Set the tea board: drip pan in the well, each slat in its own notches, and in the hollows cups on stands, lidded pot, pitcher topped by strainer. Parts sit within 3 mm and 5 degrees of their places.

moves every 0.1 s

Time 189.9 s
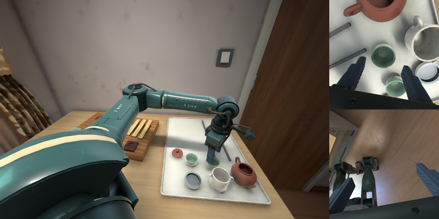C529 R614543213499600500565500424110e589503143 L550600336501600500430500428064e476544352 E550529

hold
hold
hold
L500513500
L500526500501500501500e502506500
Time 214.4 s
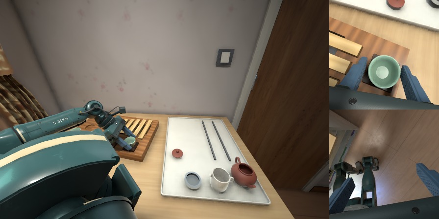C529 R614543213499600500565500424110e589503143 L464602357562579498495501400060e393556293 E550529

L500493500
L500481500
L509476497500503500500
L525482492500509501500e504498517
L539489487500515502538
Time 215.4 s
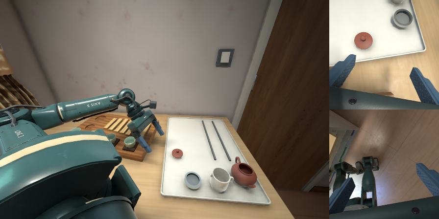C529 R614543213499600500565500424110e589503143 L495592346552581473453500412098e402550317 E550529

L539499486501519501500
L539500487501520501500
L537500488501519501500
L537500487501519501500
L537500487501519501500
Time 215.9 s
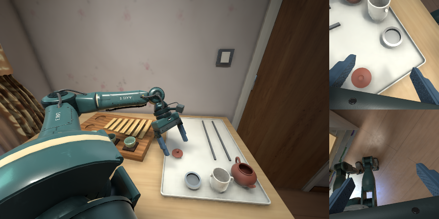C529 R614543213500600500565500424110e589503143 L516592339537583458424500435098e421545337 E550529

L537500488501519501500
L537500489501519501500e548490524
L536500489502519500500e551490521
L537500488502519500500e553491517
L537502488502519500500e554493513
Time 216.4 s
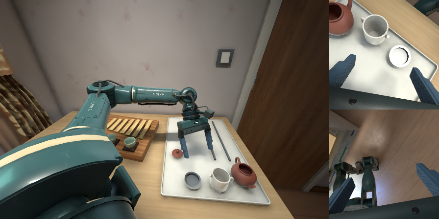C529 R614543213499600500565500424110e589503143 L536592332518584449406500466098e448541350 E550529

L538501489502519500500
L539501489501519500500
L540502489501519500500
L541503488502519500500
L543503488502519500500
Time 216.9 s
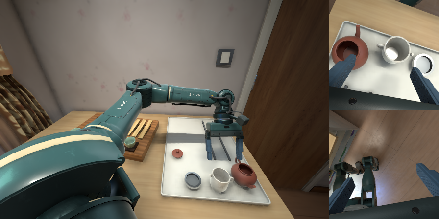C529 R614543213500600500565500424110e589503143 L558593325499586448400500502098e479540351 E550529

L545504488502518500500
L541506489502515500500
L531508491502512500500
L519507495501507499500
hold
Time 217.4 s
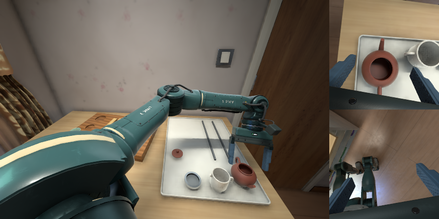C529 R614543213499600500565500424110e589503143 L574596321488587452403500524098e505542343 E550529

L502501500
hold
L500500500500500500500
hold
L500506500
L500516500500501500500
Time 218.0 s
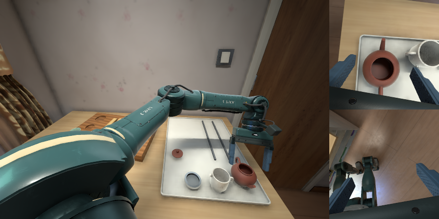C529 R614543213499600500565500424110e589503143 L574597321488587452403500524098e505543342 E550529

L500525499e503508497
L500530499
L500527500
L499521501
L499512501
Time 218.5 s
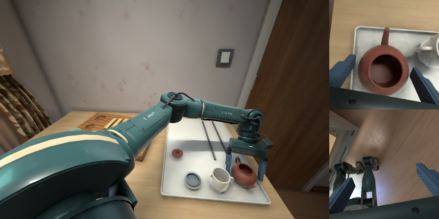C529 R614543213499600500565500424110e589503143 L574611320487587452403500525098e507548342 E550529

L500505500
hold
hold
L500500500500501500473
hold
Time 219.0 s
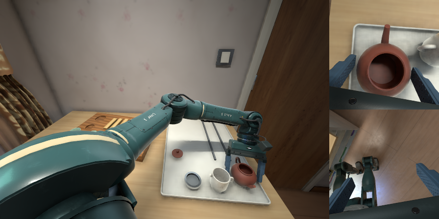C529 R614543213499600500565500424110e589503143 L574612320487587452403500526097e507549341 E550529

hold
hold
hold
hold
L500495500
L500487500
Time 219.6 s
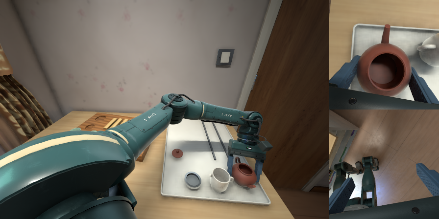C529 R614543213499600500565500424110e589503143 L574611320487587452403500526080e507549341 E550529

L500473500
L500460500
L497455502500498500500
L492455504500494500500
L484465508499489501500
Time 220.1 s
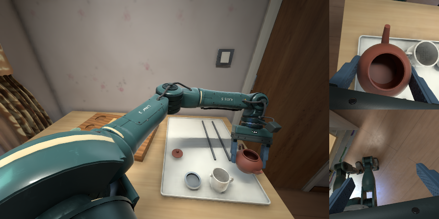C529 R614543213499600500565500424110e589503143 L572592321489587452402500522080e503540344 E550529

L477479513499485500500e464488515
L473490515500482500500e456491515
L471493516500481500500e454494513
L472496516499481500500
L474496516499481500500
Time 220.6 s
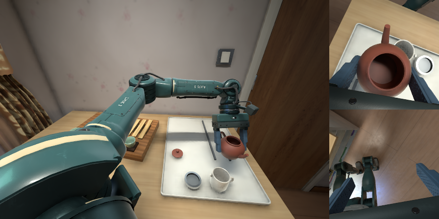C529 R614543213499600500565500424110e589503143 L559585329505587450401500490080e480536351 E550529

L474497515500481501500
L475497515500481501500
L475498515500481500500
L476499515500482500500
L476499515500481500500
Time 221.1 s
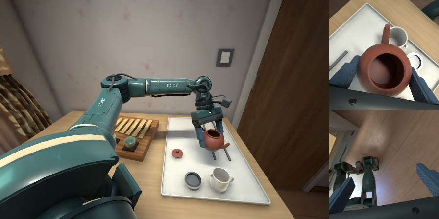C529 R614543213499600500565500424110e589503143 L545584338522587455411500455080e458537351 E550529

L477499514500481500500
L477499515500481500500
L477499515500481500500
L477499515500481500500
L477499514500482500500
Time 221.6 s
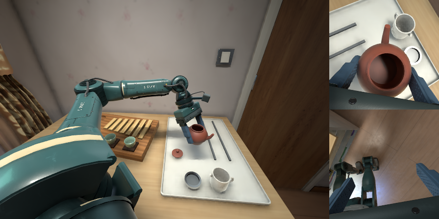C529 R614543213499600500565500424110e589503143 L534583345535587465430500429080e439540347 E550529

L478499514500482500500
L477500515500481500500
L477500515500481500500
L477500515500481500500
L478500514500481500500
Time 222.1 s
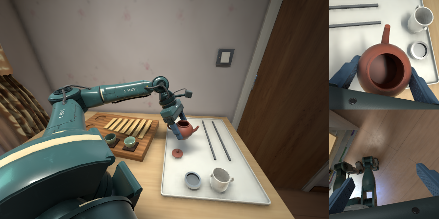C529 R614543213499600500565500424110e589503143 L521584354546587481462500408080e424544339 E550529

L478500514500481500500
L478500514500481501500
L477500515500481501500
L478500515500481500500e483509483
L477500515500481500500e484511484
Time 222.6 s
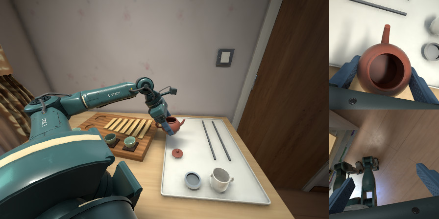C529 R614543213499600500565500424110e589503143 L510584361549587497494500400080e413548330 E550529

L477500514500481500500
L477501514500481500500
L477501514500481500500
L477501514500481500500
L476501514500481500500
